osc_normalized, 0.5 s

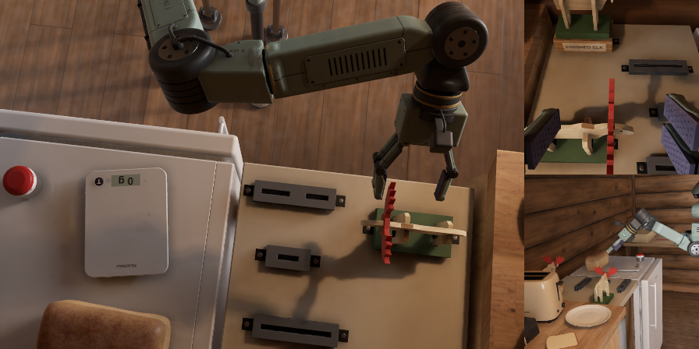R 547 527 282, 71 12 -70, 18 -98 1, 84. Base. Camera 722 345 1084, -16 -5 -99, -28 96 -1

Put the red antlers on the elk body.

done
